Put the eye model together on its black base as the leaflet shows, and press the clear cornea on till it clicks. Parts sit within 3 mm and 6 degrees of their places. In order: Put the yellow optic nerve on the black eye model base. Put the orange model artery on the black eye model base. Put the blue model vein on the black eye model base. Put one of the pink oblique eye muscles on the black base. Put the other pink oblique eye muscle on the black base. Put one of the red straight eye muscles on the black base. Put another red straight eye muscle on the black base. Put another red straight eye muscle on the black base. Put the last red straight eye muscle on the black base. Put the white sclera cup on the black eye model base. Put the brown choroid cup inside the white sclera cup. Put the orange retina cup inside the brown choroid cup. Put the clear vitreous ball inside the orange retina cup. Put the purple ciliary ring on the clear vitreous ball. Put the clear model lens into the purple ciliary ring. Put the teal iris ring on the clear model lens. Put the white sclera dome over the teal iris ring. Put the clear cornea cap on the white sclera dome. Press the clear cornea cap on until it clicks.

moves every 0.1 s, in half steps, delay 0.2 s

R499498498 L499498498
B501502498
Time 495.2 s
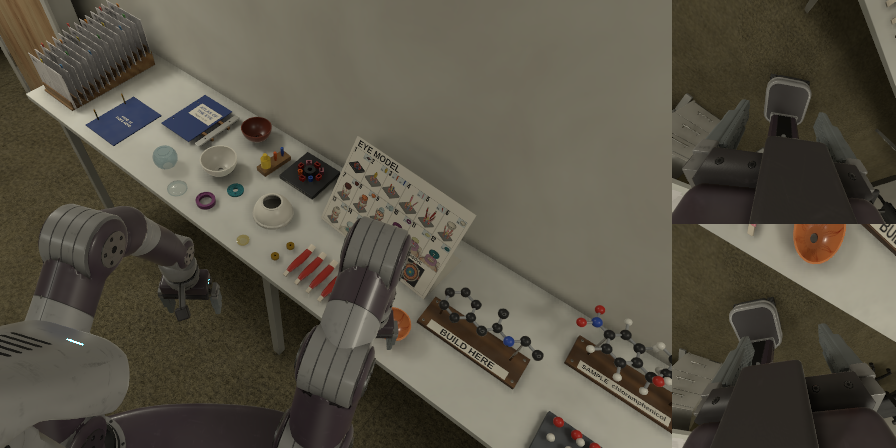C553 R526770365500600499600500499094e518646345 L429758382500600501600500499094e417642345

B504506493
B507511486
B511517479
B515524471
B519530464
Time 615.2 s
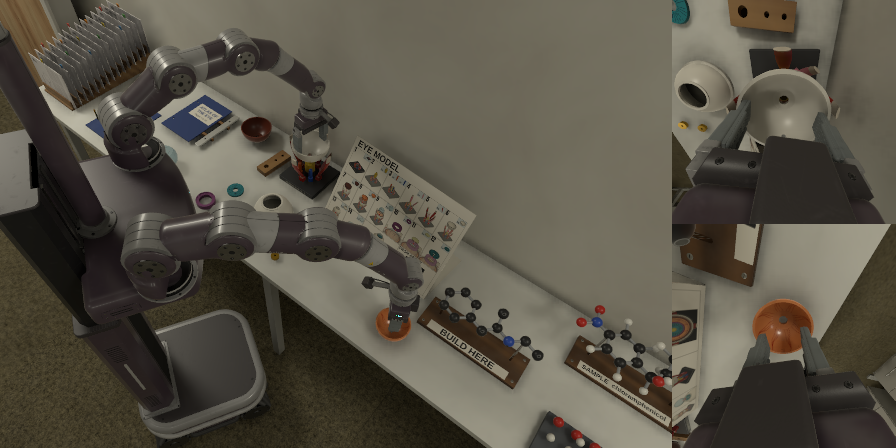C553 R548801395500600500483500401046e496698390 L491781539499600500576501564090e446679511

L497506499
L497502499
hold
hold
hold
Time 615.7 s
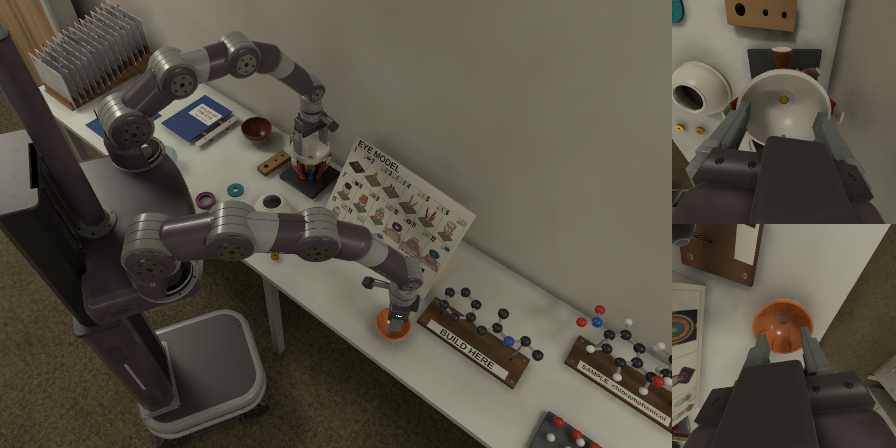C553 R548801395500600500483500401046e496698390 L491783539499600500576501564090e446680511

L497500499
L497504499
L497510499
L498512501
L498510501
L498506501
hold
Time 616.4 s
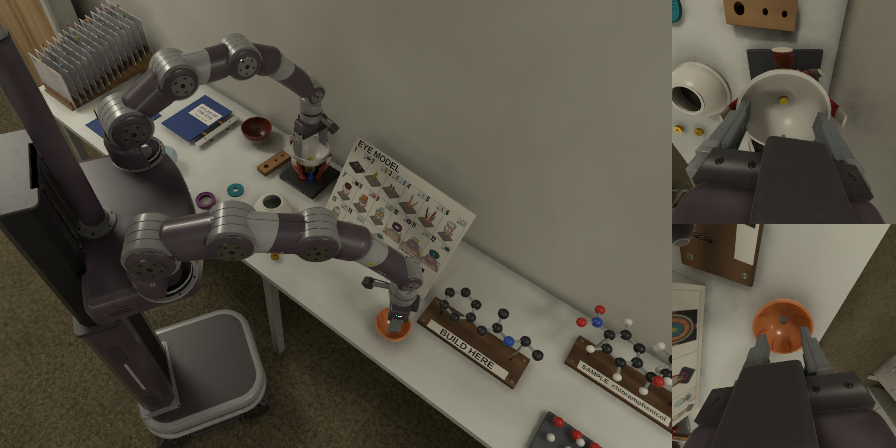C553 R548801395499600500483500401046e496698390 L491786539499600500576501564090e446683511

hold
L499498498501500497490
L499498498502500499490
L497498499500500500496
hold
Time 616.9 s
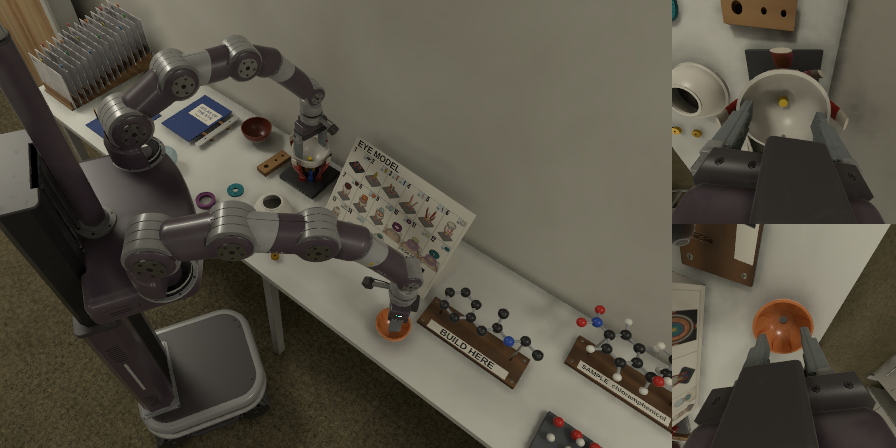C553 R548801395500600500483500401046e496698390 L491787539500600500576500564080e446683511

hold
L497490499
L496480500
L491466505500498500500
L483460513500496500496
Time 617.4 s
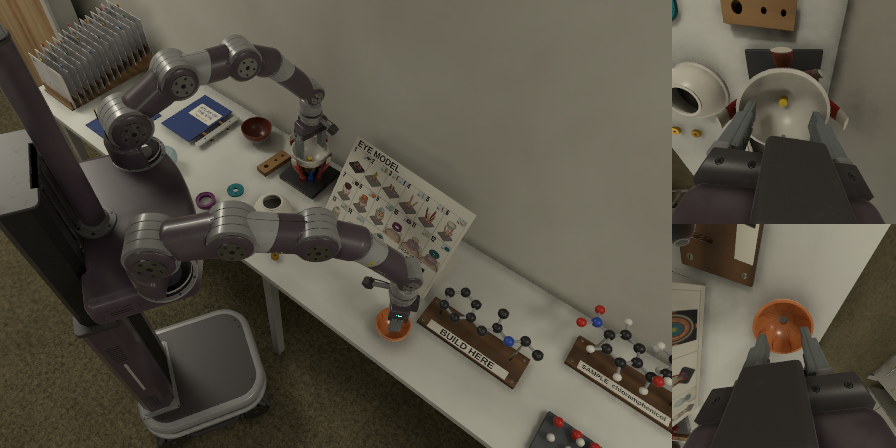C553 R548801396499600500483500401046e496698390 L491786539500600500576500564076e446681511

L468464529500490500500
L450476544500484500492
L432492559500480500500
L423506569500476500488
L418520573500476500500
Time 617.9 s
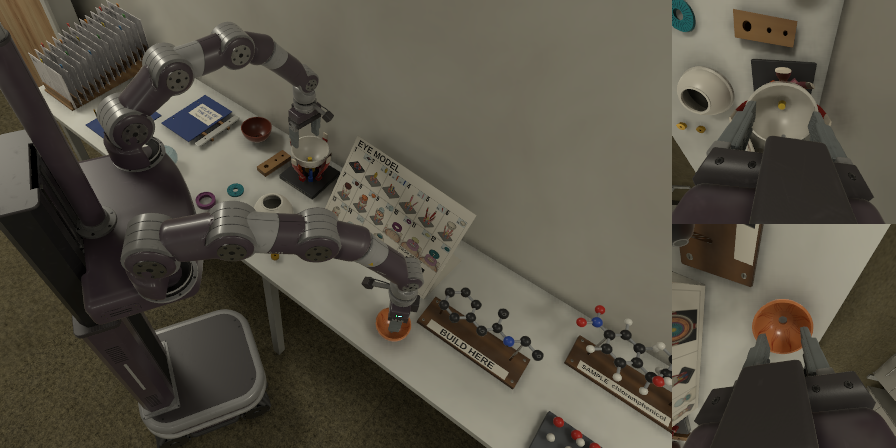C553 R548801395499600500483500401046e496698390 L483778546500600500571500571076e440674516

L420528572501476502496
L423538569501476502500
L424544566500476500500
L424548566500476500500
L426548566503476501500
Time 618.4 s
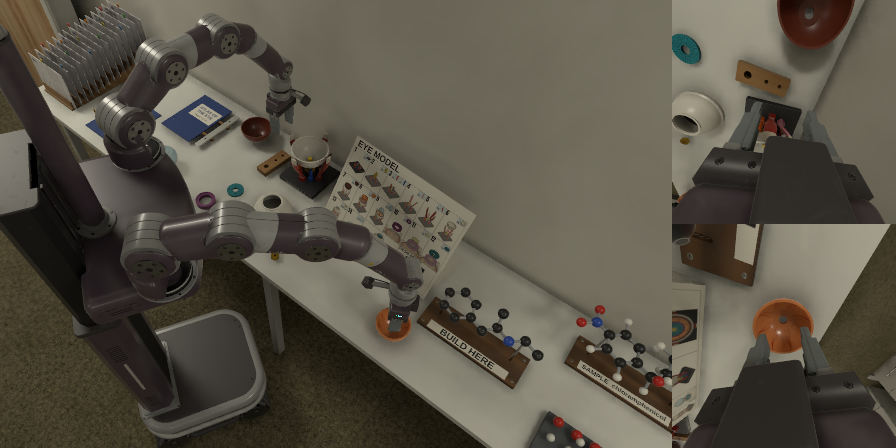C553 R548801396500600500483500401046e496698390 L463785565500600500553500585060e429680529

L432544559503480501500
L443538549502482499497
L457528535502486499497
L474516522
L489506510501498502500
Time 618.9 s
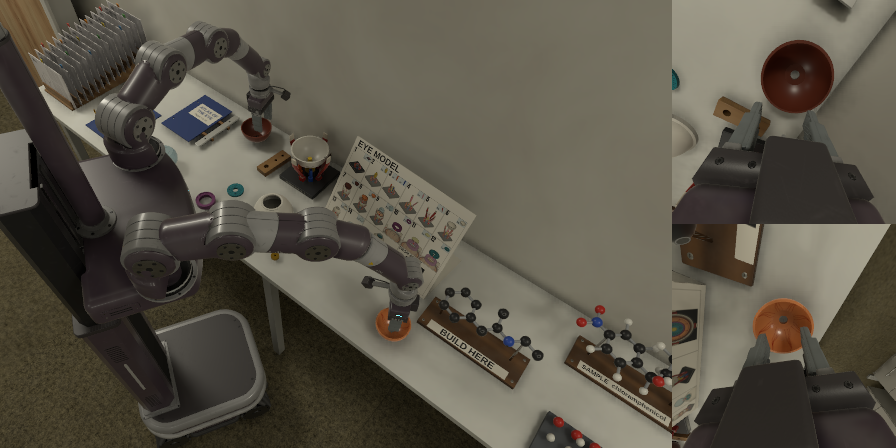C553 R548801396500600500483500401046e496698390 L446797581500600499536500593057e420692538

L496500501
hold
hold
hold
hold
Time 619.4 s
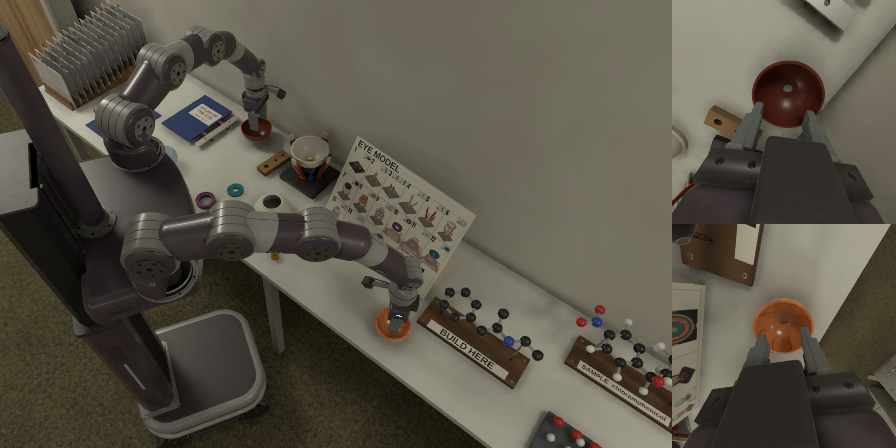C553 R548801396500600500483500401046e496698390 L444798583500600500535501594057e419693539

hold
hold
L501498497
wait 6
L496500500
L491506503
L485514506
L484522508
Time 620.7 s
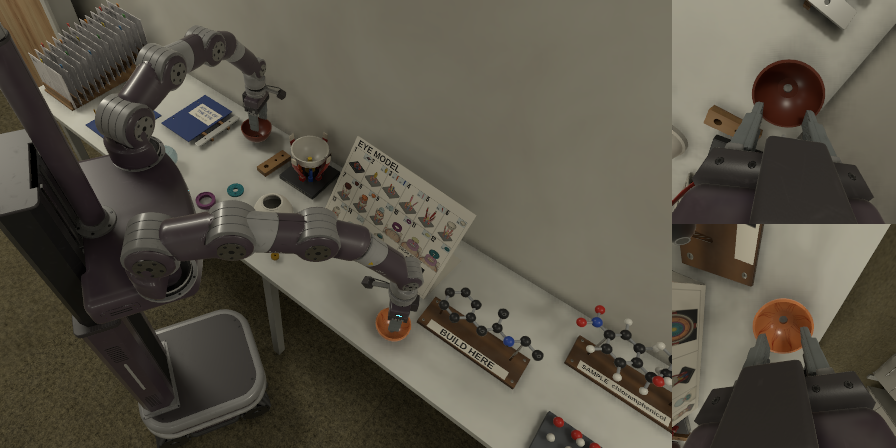C553 R548801396500600500483500401046e496698390 L444799584500600500535500594057e419694539

L488526507
L492526503
L496518500
L497510499502500499525
hold
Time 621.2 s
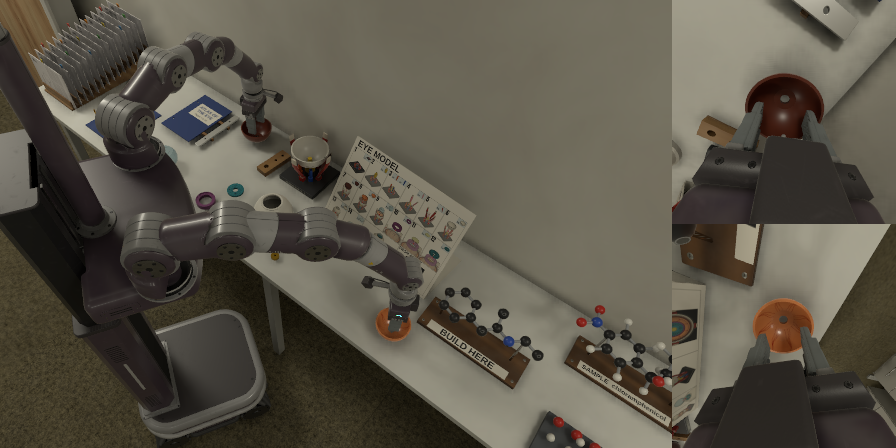C553 R548801396500600500483500401046e496698390 L441805585500600499535501594057e418701541

L499500498
hold
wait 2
R497504499 L499488498
R497510499 L500476496
R498518501500502500500 L507456491500502500500
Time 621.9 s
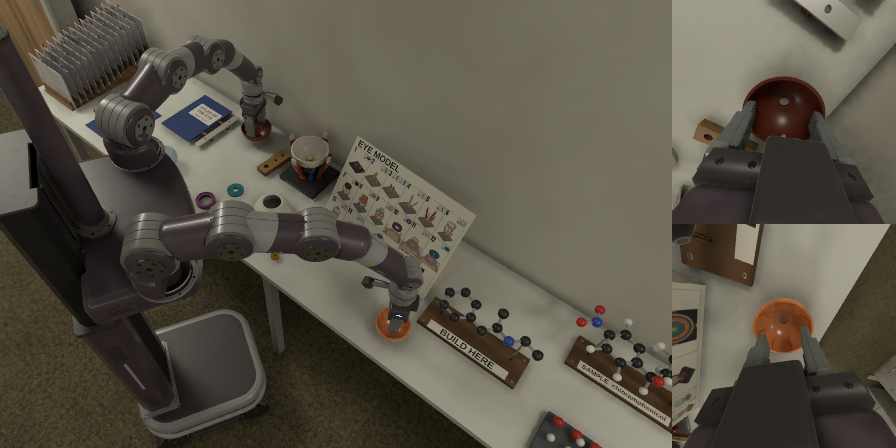C553 R548801396500600500483500401046e496698390 L441806585500600500535500594078e418700540

R498526501 L515440484500506500500
R499530498 L529428474500512500500
R499526496 L537426463500516500500
R499516498 L547426455500518500500
R499508498501500497523 L554426450498520501500
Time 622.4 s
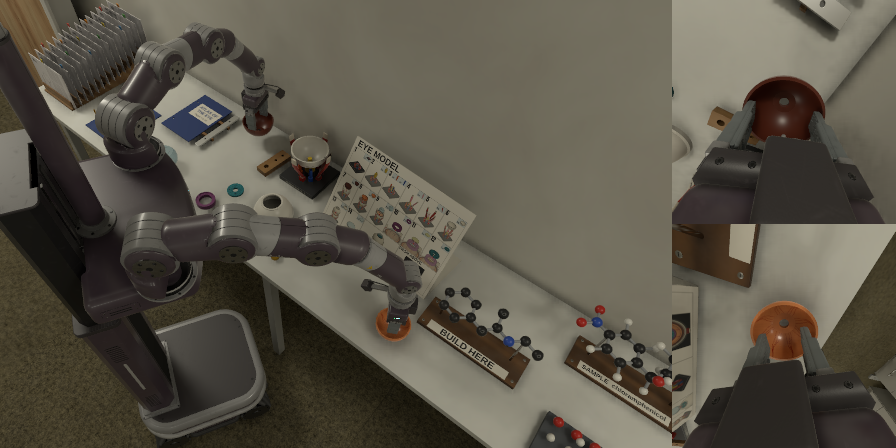C553 R548808396499600500482500402046e496705391 L446793582500600500540500592078e421686537

R499504498 L556430450498522501500
L556432450497522499500
L557434447497524499500
L559438446500524500500
L565448444500526500500
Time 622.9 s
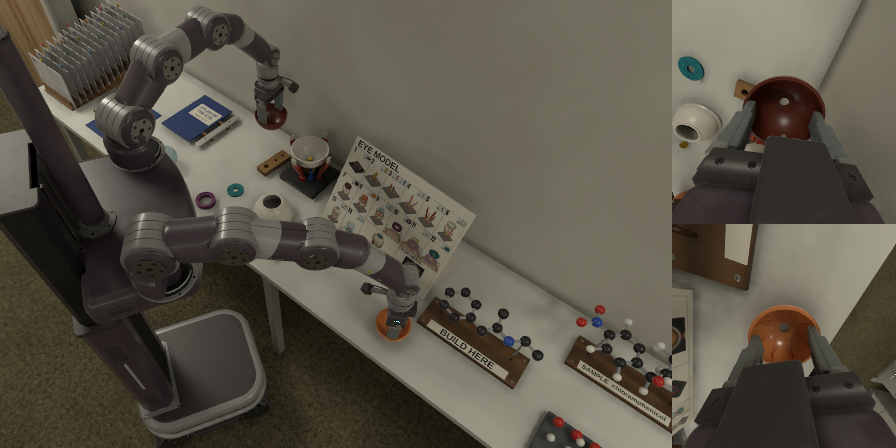C553 R548809396500600500482500402065e496706391 L460775569500600500556500583078e428671527

L566462442498526501500
L564476442498524501500
L556488450499520498500
R497500499500500500500 L540494464499516498500
L523496476500510500500
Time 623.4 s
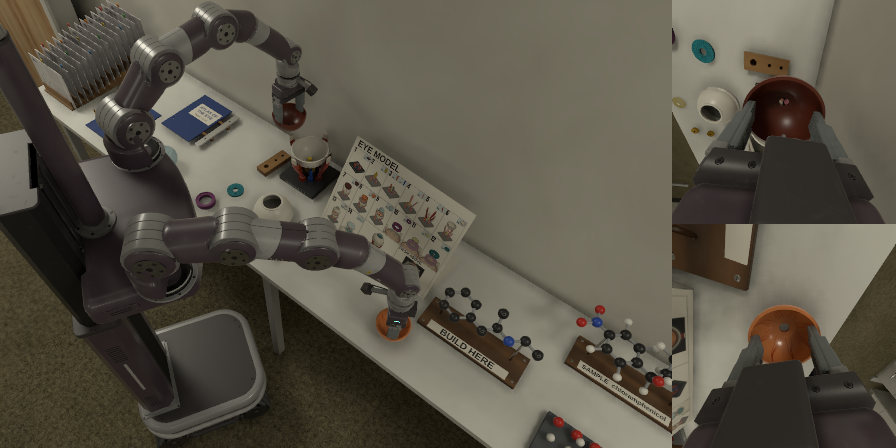C553 R548809396500600500482500402065e496706391 L477765554499600500573500568078e435666517

L510498488
L503498497499502498500
hold
L497498499
hold
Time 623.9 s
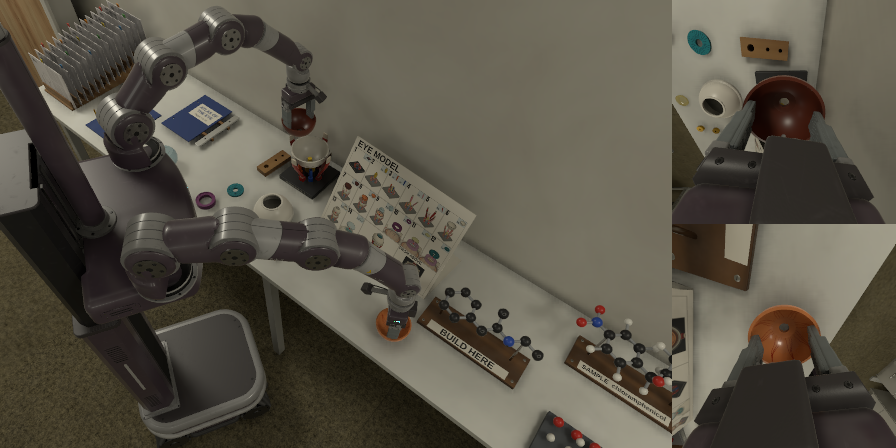C553 R548809396500600500482500402065e496706391 L482765550500600500578500563078e437667515

L497498499
hold
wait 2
R497490499 L507504489
R496476500 L516512479
R497452499 L524522468
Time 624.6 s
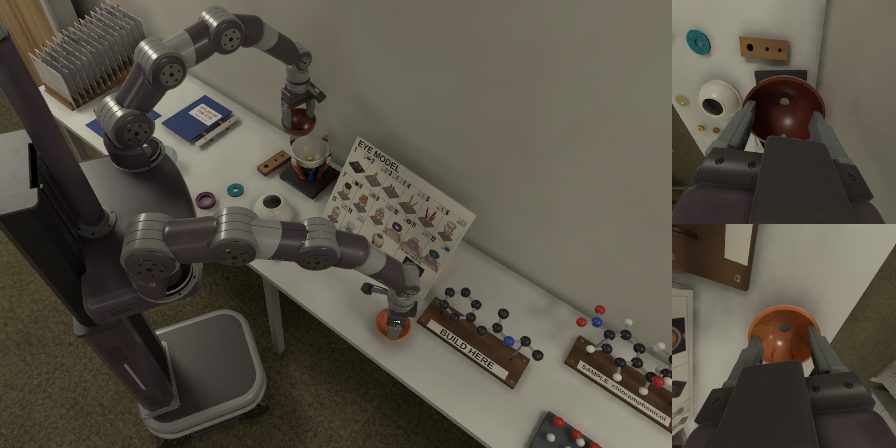C553 R548809396500600500482500402065e496706391 L482765550500600500578500563078e437667515

R497434499 L529530462
R497424499 L527538462
R498424501 L523542470
R498442501 L516540479
R497462499 L507536489
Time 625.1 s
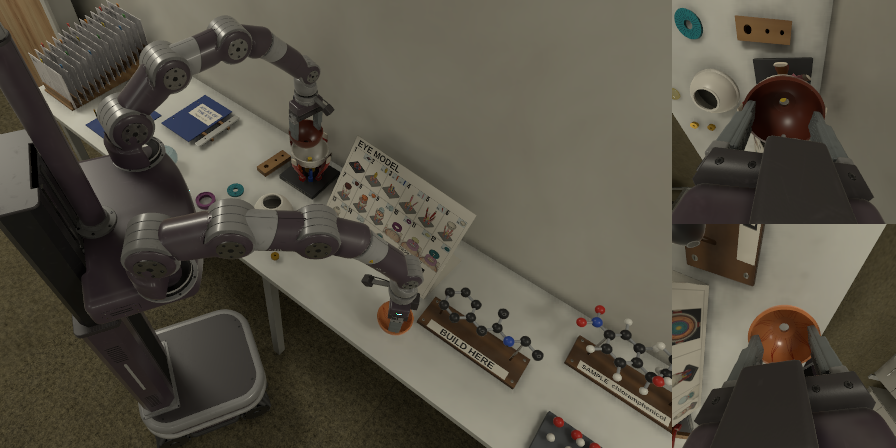C553 R548795396500600500482500402065e495690391 L489773541500600500578500563078e443674511

R497482499 L502530495
L499524496
L499518498
L497514499
L497510499
